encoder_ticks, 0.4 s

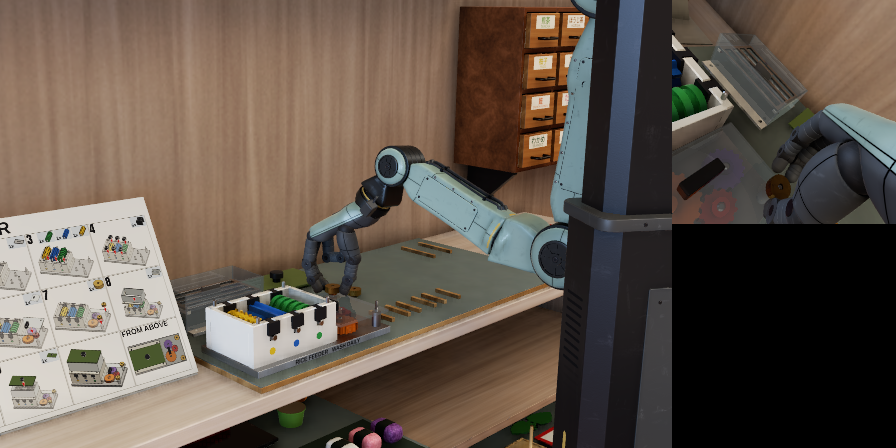R joints -38 0 112 7 -76 -11, 435 335 74, 1 -1 -100, 64 77 0, 30, tips 19 32 149, 31 81 150, 8 80 150, -14 48 79. Torso joints 701. Base. Camera -1117 628 579, 95 -18 -24, -19 -98 1
1612,2050,3325,2126,1184,1917,30,19,32,149,31,81,150,8,80,150,-14,48,79,701,0,0,2048

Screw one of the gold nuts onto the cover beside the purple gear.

1613,2050,3327,2128,1182,1917,20,19,37,149,31,76,150,8,75,150,-14,48,79,701,0,0,2048
